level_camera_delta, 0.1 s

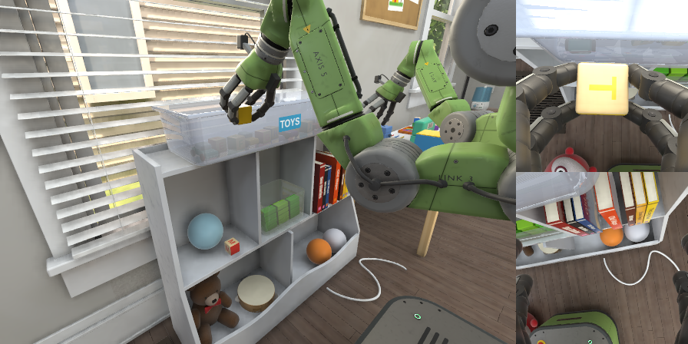R 430 178 957, -39 87 31, 84 20 51, 126, tips 18 -74 147, 18 74 147, -18 74 147, -18 -74 147. L -41 84 579, -42 77 49, 77 0 64, 34, tips 18 25 146, 18 -25 146, -18 -25 146, -18 25 145. Camera 970, -1 38 93, 100 3 0

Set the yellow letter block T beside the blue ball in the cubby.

R500500500i500500500m500500500 L496554487497500499485t500484495i500523491m500523491r500477492
